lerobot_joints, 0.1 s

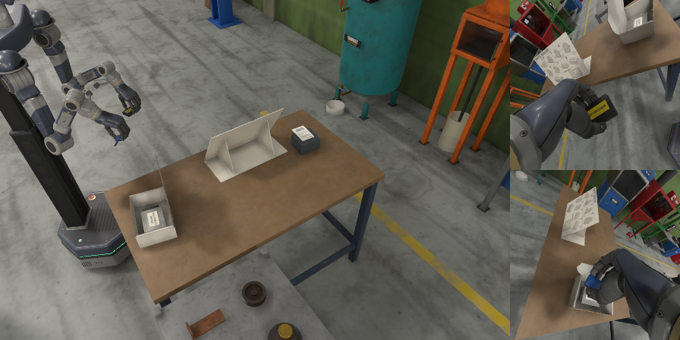R joints 46 33 -17 109 29 -105 -16, 455 -358 1174, 0 0 -100, 100 5 0, 25, tips 14 26 124, 21 67 126, 4 66 125, -13 62 122, -28 63 110. L joints -10 7 -12 109 12 -80 -16, 418 27 1042, 1 0 -100, -77 64 -1, 44, tips 15 -15 124, 21 -74 125, 4 -74 125, -13 -74 122, -27 -70 109. Torso joints 781. Base. Camera 943 -1705 2186, 5 72 -69, 99 -10 -4
{"right_j1.pos": 46.1, "right_j2.pos": 32.7, "right_j3.pos": -16.7, "right_j4.pos": 109.4, "right_j5.pos": 28.9, "right_j6.pos": -105.1, "right_j7.pos": -15.6, "right_grip.pos": 26, "right_thumb_x.pos": 14.4, "right_thumb_y.pos": 25.9, "right_thumb_z.pos": 124.1, "right_index_x.pos": 20.6, "right_index_y.pos": 66.5, "right_index_z.pos": 125.6, "right_middle_x.pos": 4.5, "right_middle_y.pos": 65.5, "right_middle_z.pos": 125.0, "right_ring_x.pos": -12.8, "right_ring_y.pos": 62.3, "right_ring_z.pos": 121.6, "right_little_x.pos": -27.7, "right_little_y.pos": 63.2, "right_little_z.pos": 109.6, "left_j1.pos": -9.8, "left_j2.pos": 7.0, "left_j3.pos": -11.6, "left_j4.pos": 108.7, "left_j5.pos": 12.5, "left_j6.pos": -79.7, "left_j7.pos": -16.3, "left_grip.pos": 46, "left_thumb_x.pos": 15.3, "left_thumb_y.pos": -15.3, "left_thumb_z.pos": 124.3, "left_index_x.pos": 21.1, "left_index_y.pos": -74.2, "left_index_z.pos": 125.3, "left_middle_x.pos": 4.2, "left_middle_y.pos": -74.3, "left_middle_z.pos": 125.2, "left_ring_x.pos": -12.9, "left_ring_y.pos": -74.5, "left_ring_z.pos": 121.5, "left_little_x.pos": -27.3, "left_little_y.pos": -69.7, "left_little_z.pos": 109.2, "t1.pos": 780.6, "forward.pos": 0.0, "left.pos": 0.0, "turn_left.pos": 0.0}

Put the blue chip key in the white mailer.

{"right_j1.pos": 46.0, "right_j2.pos": 32.8, "right_j3.pos": -16.8, "right_j4.pos": 109.1, "right_j5.pos": 28.8, "right_j6.pos": -105.0, "right_j7.pos": -15.6, "right_grip.pos": 11, "right_thumb_x.pos": 14.2, "right_thumb_y.pos": 46.9, "right_thumb_z.pos": 118.2, "right_index_x.pos": 20.2, "right_index_y.pos": 53.6, "right_index_z.pos": 121.7, "right_middle_x.pos": 3.8, "right_middle_y.pos": 62.7, "right_middle_z.pos": 123.7, "right_ring_x.pos": -12.2, "right_ring_y.pos": 57.3, "right_ring_z.pos": 119.9, "right_little_x.pos": -27.7, "right_little_y.pos": 63.2, "right_little_z.pos": 109.6, "left_j1.pos": -9.7, "left_j2.pos": 7.2, "left_j3.pos": -11.5, "left_j4.pos": 108.4, "left_j5.pos": 12.7, "left_j6.pos": -79.8, "left_j7.pos": -16.5, "left_grip.pos": 30, "left_thumb_x.pos": 16.9, "left_thumb_y.pos": -48.2, "left_thumb_z.pos": 115.3, "left_index_x.pos": 20.5, "left_index_y.pos": -57.2, "left_index_z.pos": 121.3, "left_middle_x.pos": 4.5, "left_middle_y.pos": -63.4, "left_middle_z.pos": 121.7, "left_ring_x.pos": -12.0, "left_ring_y.pos": -70.5, "left_ring_z.pos": 120.4, "left_little_x.pos": -28.0, "left_little_y.pos": -69.5, "left_little_z.pos": 109.2, "t1.pos": 780.7, "forward.pos": -20.7, "left.pos": -0.8, "turn_left.pos": -0.1}
